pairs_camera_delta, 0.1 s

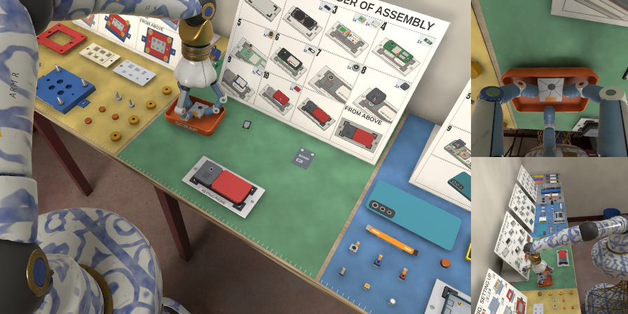R -97 -103 857, -9 74 67, 55 60 -58, 37, tips 0 -26 133, 25 16 133, -20 11 131. Base. Camera 647, -1 -59 -81

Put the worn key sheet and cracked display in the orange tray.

position x=+0 y=+4 z=+4 rotation rx=+0.0 ry=+0.2 rz=+0.3 grip=-15 thumb thumb_x=+0 thumb_y=+3 thumb_z=-2 index index_x=-4 index_y=-5 index_z=-2 middle middle_x=+0 middle_y=+0 middle_z=+0 | base forward=+0 left=+0 turn_left=+0.0
